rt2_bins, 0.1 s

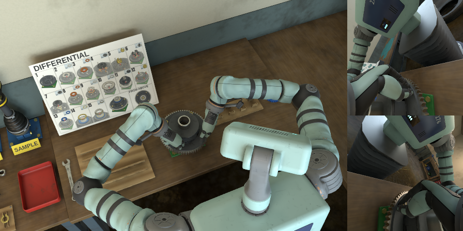R 421 -40 94, 12 12 -99, -71 71 0, 0, tips 13 30 104, 15 41 103, 5 37 63. L 413 81 95, 12 -12 -99, 71 70 0, 0, tips 13 -31 104, 14 -48 105, 6 -36 63. Base. Camera -86 269 1180, 49 -18 -85, -37 -93 -1

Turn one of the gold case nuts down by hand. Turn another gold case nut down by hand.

0 124 126 128 128 128 128 255 128 128 128 128 130 128 128 128 128 122 122 128 128 128 128 253 128 128 128 128 128 128 128 128 128 128 128 128
